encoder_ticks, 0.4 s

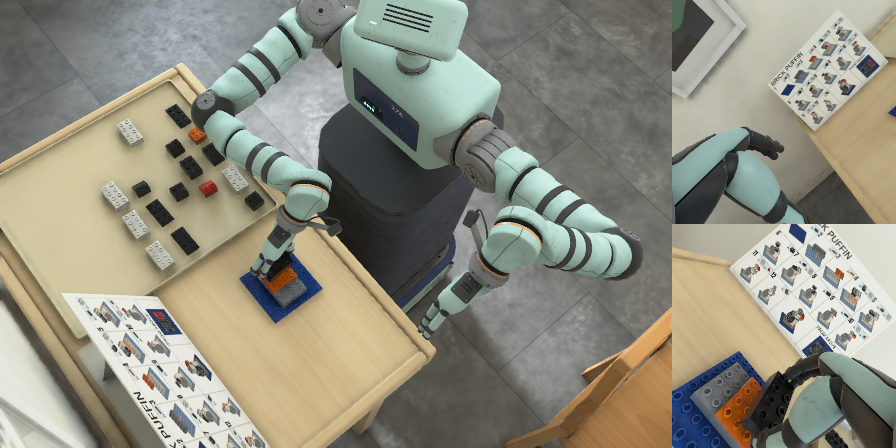R joints 85 22 -64 104 87 -128 135, 475 61 930, 1 -1 -100, 100 0 1, 59, tips 13 5 105, 18 76 105, 4 76 105. L joints 6 102 46 111 136 -112 67, 399 396 1183, 0 0 -100, -100 0 0, 81, tips 13 10 103, 18 -89 104, 3 -90 105. Torso joints 204. Base. Camera 876 514 2324, -36 -28 -89, -72 69 7
3016,2294,1315,3237,3033,588,3587,59,13,5,105,18,76,105,4,76,105,2121,3212,2571,3314,3590,778,2816,81,13,10,103,18,-89,104,3,-90,105,204,0,0,2048

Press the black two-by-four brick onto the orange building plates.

3028,2221,1287,3147,3005,596,3632,44,14,22,104,18,65,106,4,70,104,2121,3213,2570,3315,3590,779,2817,81,13,10,103,18,-89,104,3,-90,105,204,0,0,2048
